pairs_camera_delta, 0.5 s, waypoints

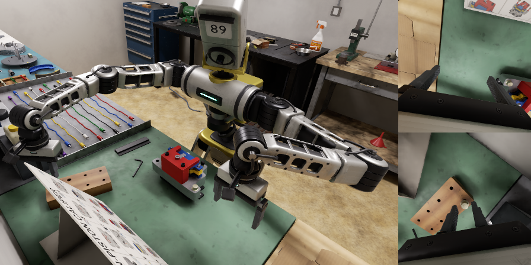R -472 132 790, -6 83 56, -100 -5 -3, 32. L 94 196 645, -5 83 56, -73 -41 54, 110. Base. Camera 664, 6 -83 -56

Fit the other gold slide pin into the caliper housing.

R: position x=-1 y=+9 z=+7 rotation rx=-0.1 ry=+0.0 rz=+0.1 | L: position x=+0 y=+0 z=+0 | base forward=+0 left=+0 turn_left=+0.0
